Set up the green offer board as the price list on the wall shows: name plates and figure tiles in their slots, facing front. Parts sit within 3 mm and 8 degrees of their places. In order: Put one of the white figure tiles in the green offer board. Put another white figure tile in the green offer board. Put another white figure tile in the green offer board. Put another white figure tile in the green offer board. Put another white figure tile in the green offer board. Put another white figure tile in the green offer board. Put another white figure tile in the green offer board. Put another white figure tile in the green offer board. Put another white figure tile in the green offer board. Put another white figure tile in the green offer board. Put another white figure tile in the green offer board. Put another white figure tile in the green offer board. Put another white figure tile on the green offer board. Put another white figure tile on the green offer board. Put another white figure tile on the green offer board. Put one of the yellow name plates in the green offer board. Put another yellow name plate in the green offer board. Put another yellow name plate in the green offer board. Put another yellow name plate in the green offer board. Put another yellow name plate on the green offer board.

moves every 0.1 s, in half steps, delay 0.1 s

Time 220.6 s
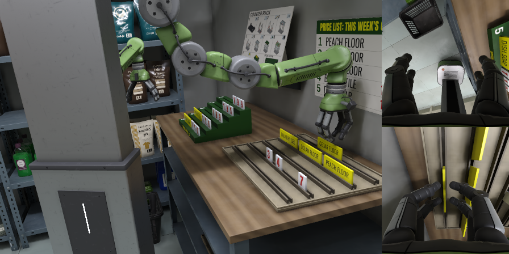C518 R614604501499600500403499477016t519484646i518516646m482516647r482484646e537540493 L431586639500600500598500481126t518574647i518426647m482426647r482574647e404541568

hold
R497498500502500499500
hold
hold
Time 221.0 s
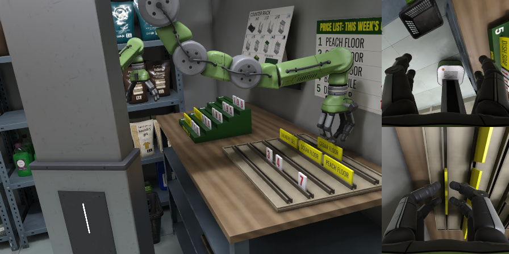C518 R614604501500600500403500477016t519484646i518516646m482516647r482484646e537541493 L431586639500600500598500481126t518574647i518426647m482426647r482574647e404541568

hold
hold
R494498499
R493498500
hold
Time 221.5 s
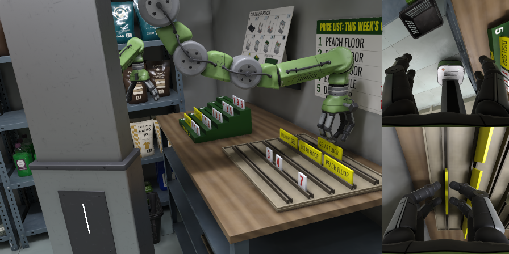C518 R613604501500600500403500477016t519484646i518516646m482516647r482484646e536541493 L431586639500600500598500481126t518574647i518426647m482426647r482574647e404541568

hold
hold
R496504498
R493514497499502498500
R493526497
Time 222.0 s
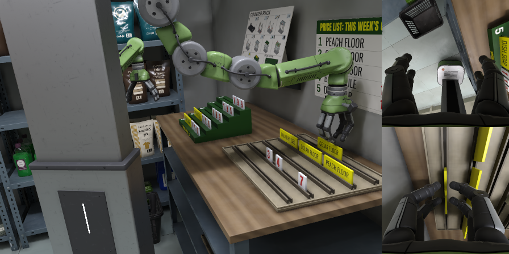C518 R613605501500600500403500477016t519484646i518516646m482516647r482484646e536542493 L431586639500600500598500481126t518574647i518426647m482426647r482574647e404541568

R496532498t500502500i500498500m500497500r500502500
R499524498t500505500i500496500m500495500r500505500
R499516498i500496500m500495500
R497506500t500505500i500496500m500495500r500505500
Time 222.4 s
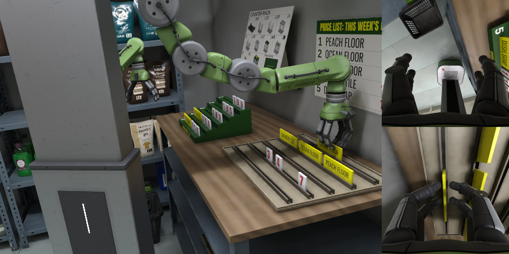C518 R613611501500600500403500478011t519487646i518514646m482513647r482486646e536543493 L431586639500600500598500481126t518574647i518426647m482426647r482574647e404541568

R496502498t500505500i500496500m500495500r500505500
Ri500496500m500495500r500505500
Rt500499500i500495500m500499500r500505500
Rt500503498i500496498m500494497r500504498
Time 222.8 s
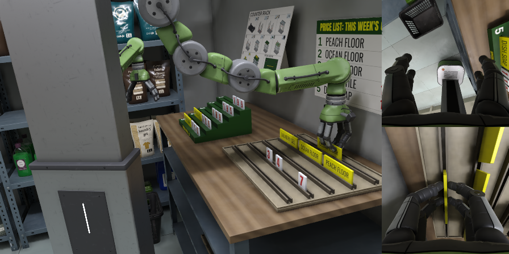C518 R613612501500600500403500478004t519491647i518510647m482510648r482490647e536544493 L431586639500600500598500481126t518574647i518426647m482426647r482574647e404541568

Rt500510495i500487493m500484492r500514493
Rt500517492i500479488m500476487r500522487
R499494498t500518491i500476487m500474486r500525486
R497488500
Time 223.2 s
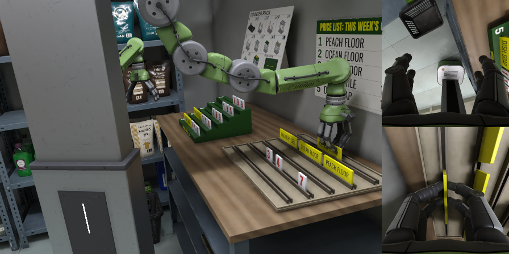C518 R613612501500600500403500478000t519492646i518508646m482508646r482492646e536544493 L431586639500600500598500481126t518574647i518426647m482426647r482574647e404541568

R497478500
R497464500
R496458498
R496470498
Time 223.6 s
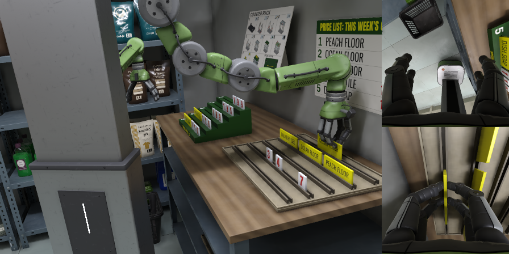C518 R613607501501600500403501478000t519492646i518508646m482508646r482492646e535543493 L431586639500600500598500481126t518574647i518426647m482426647r482574647e404541568

hold
R499496498
hold
hold
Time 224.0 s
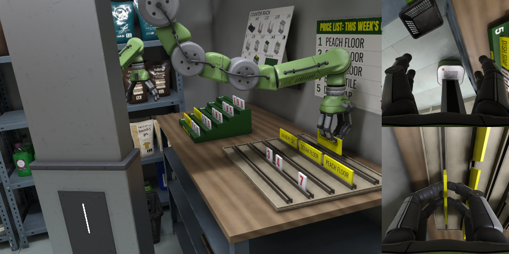C518 R613605501500600500403500478000t519492646i518508646m482508646r482492646e535542493 L431586639500600500598500481126t518574647i518426647m482426647r482574647e404541568

hold
R486482508
R470468520
R448466538
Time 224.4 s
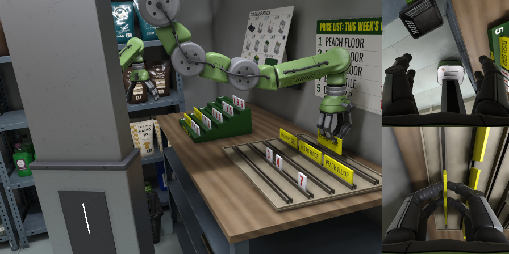C518 R611602503501600500403501478000t519492646i518508646m482508646r482492646e533543494 L431586639500600500598500481126t518574647i518426647m482426647r482574647e404541568

R431470555500498503500
R421472565
R419472569
R419474569
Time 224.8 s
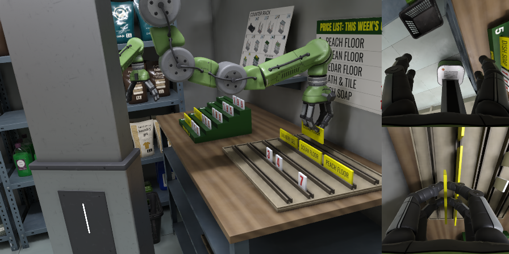C518 R597596514500600499403500477000t519492646i518508646m482508646r482492646e521546498 L431586639500600500598500481126t518574647i518426647m482426647r482574647e404541568

R420472570
R421472572
R424472572
R424472575500498503500
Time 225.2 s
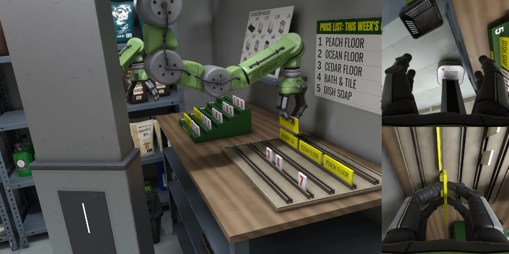C518 R580590530500600499403500477000t519492646i518508646m482508646r482492646e510547502 L431586639500600500598500481126t518574647i518426647m482426647r482574647e404541568

R425472577e470482520 Le502498503
R427472580e473474520 Le502498503
R429472579e476470522 Le501500502
R430472578e482472526
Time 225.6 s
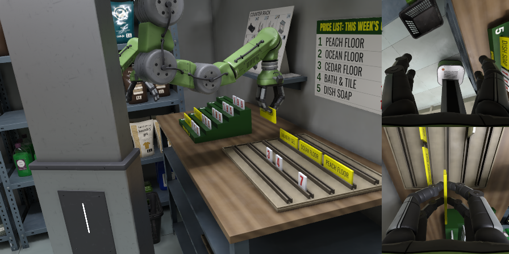C518 R565585547500600499403499476000t519492646i518508646m482508646r482492646e503543506 L431586639500600500598500481126t518574647i518426647m482426647r482574647e404541568

R432472579502498503500e484468526 Le501496502
R434472580e491472531
R436472581e491470536 Le501500502
R437470583
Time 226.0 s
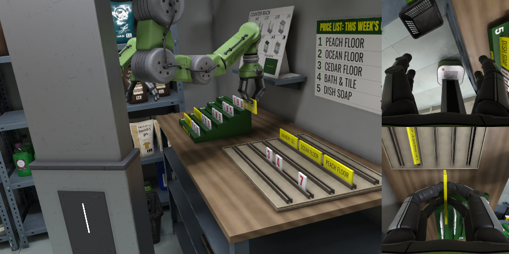C518 R551579564499600499403498475000t519492646i518508646m482508646r482492646e500536512 L431586639500600500598500481126t518574647i518426647m482426647r482574647e404541568

R438470585
R440470584e498470551 Le500500503
R441470585501498502500
R442472587
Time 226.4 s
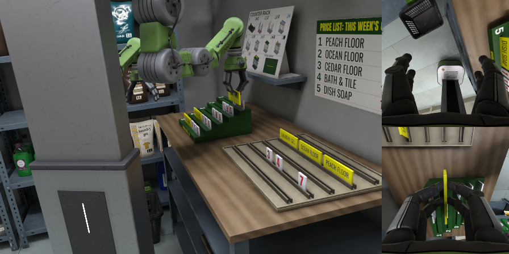C518 R538573583498600499403498475000t519492646i518508646m482508646r482492646e499530522 L431586639500600500598500481126t518574647i518426647m482426647r482574647e404541568

R445474587
R446480589501500502500
R447488590
R450502591
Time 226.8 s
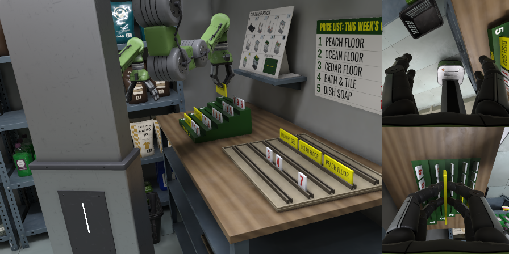C518 R526569602498600498403497474000t519492646i518508646m482508646r482492646e498526537 L431586639500600500598500481126t518574647i518426647m482426647r482574647e404541568

R451516590
R458538582503498500500
R466560569
R476578549
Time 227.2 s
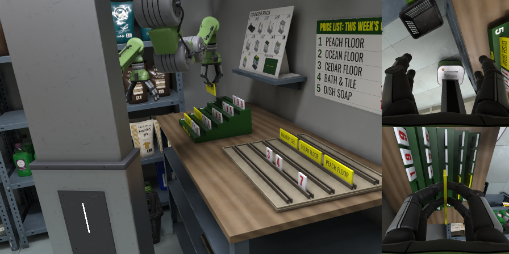C518 R516575621497600497404497474000t519492646i518508646m482508646r482492646e496526551 L431586639500600500598500481126t518574647i518426647m482426647r482574647e404541568

R484580529503500500500
R494570512
R498550501
R500528497
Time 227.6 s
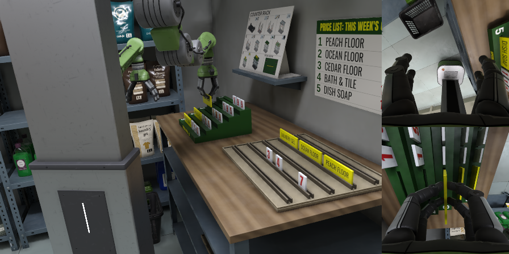C518 R513590628497600497404496474000t519492646i518508646m482508646r482492646e496530554 L431586639500600500598500481126t518574647i518426647m482426647r482574647e404541568

R499512496
hold
hold
R500498497
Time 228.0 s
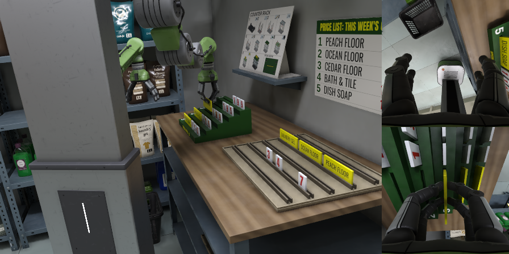C518 R513593628497600498404497474000t519492646i518508646m482508646r482492646e496531553 L431586639500600500598500481126t518574647i518426647m482426647r482574647e404541568

hold
hold
R499502496
R499506496502500499500
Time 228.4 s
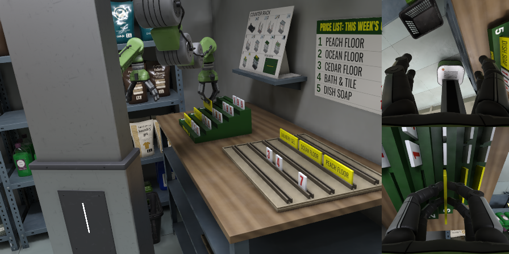C518 R514593628497600498404497473000t519492646i518508646m482508646r482492646e496531553 L431586639500600500598500481126t518574647i518426647m482426647r482574647e404541568

R498510494
R498510494
R498508497
R499508498
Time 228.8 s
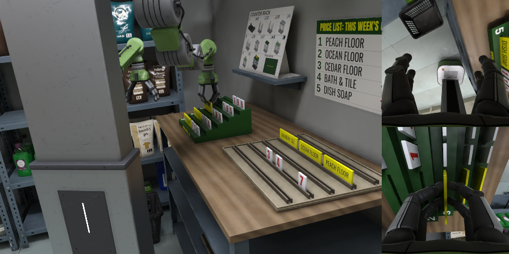C518 R514596627497600499404497473000t519492646i518508646m482508646r482492646e495532553 L431586639500600500598500481126t518574647i518426647m482426647r482574647e404541568

R499508498
R498510497
R499510496
R499510496
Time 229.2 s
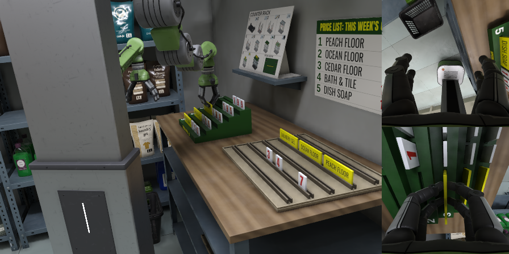C518 R514599627497600499404497473000t519492646i518508646m482508646r482492646e495533553 L431586639500600500598500481126t518574647i518426647m482426647r482574647e404541568

R499508496
R499510496
hold
R499502496
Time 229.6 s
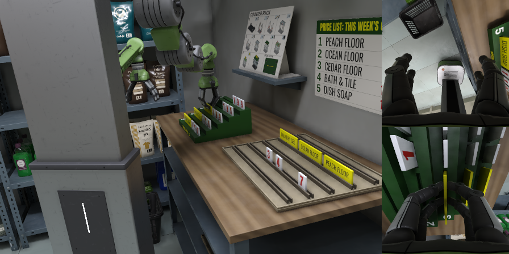C518 R514601628497600499404497473000t519492646i518508646m482508646r482492646e495534553 L431586639500600500598500481126t518574647i518426647m482426647r482574647e404541568

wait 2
Rt500512494i500484492m500482491r500518491
R499498496t500504499i500495498m500495498r500506498
R500498497t500499500i500501500m500501500r500499500
Rt500499500i500501500m500501500r500499500
R499496496t500498500i500501500m500501500r500498500
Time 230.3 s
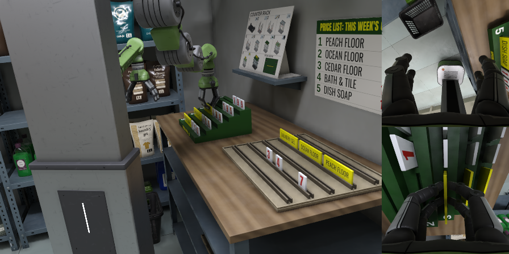C518 R514600628497600499404497473003t519491646i518510646m482510647r482491646e496533553 L431586639500600500598500481126t518574647i518426647m482426647r482574647e404541568

R498492497t500498500i500502500m500502500r500498500
R498474497t500494500i500505500m500506500r500494500
R499452496i500506500
R508432480i500504500
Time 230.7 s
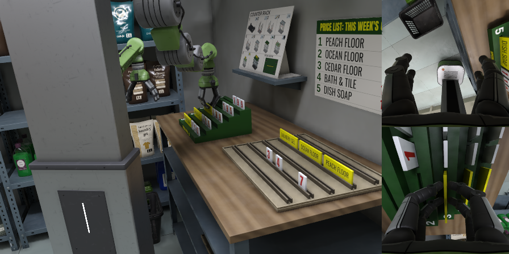C518 R514597627497600499404497474011t519487646i518513646m482513647r482487646e495533553 L431586639500600500598500481126t518574647i518426647m482426647r482574647e404541568

R515422459t500498500
R528440433
R538466413
R544492404499502498500
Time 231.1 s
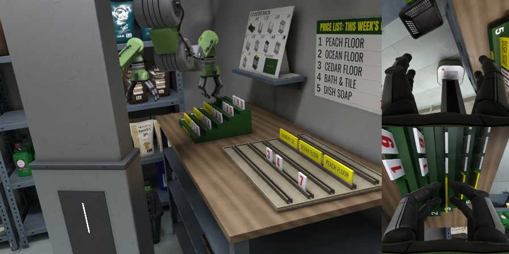C518 R518584618498600500404498474016t519484646i518516646m482516647r482484646e497535543 L431586639500600500598500481126t518574647i518426647m482426647r482574647e404541568

R547504401
R548512403
R548514403
R550514402
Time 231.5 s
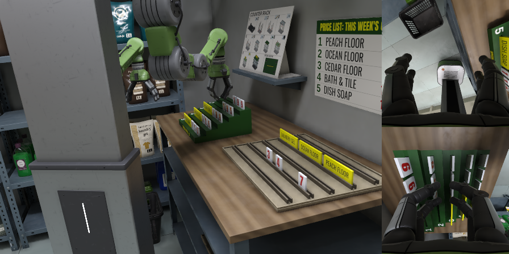C518 R528585597498600500403498474016t519484646i518516646m482516647r482484646e498541527 L431586639500600500598500481126t518574647i518426647m482426647r482574647e404541568

R551514404
R551514404
R552514405499502498500
R552514405
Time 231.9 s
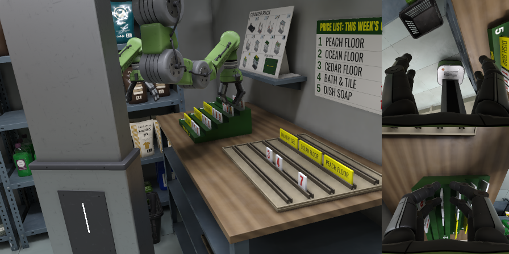C518 R540588577498600500403498475016t519484646i518516646m482516647r482484646e498545514 L431586639500600500598500481126t518574647i518426647m482426647r482574647e404541568

R552514405
R553512407
R555512408
R556514410
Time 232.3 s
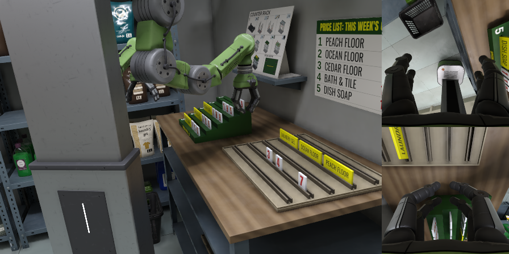C518 R551591558498600500403499475016t519484646i518516646m482516647r482484646e498547505 L431586639500600500598500481126t518574647i518426647m482426647r482574647e404541568

R554512411499502498500
R556512410
R557512412
R557512412
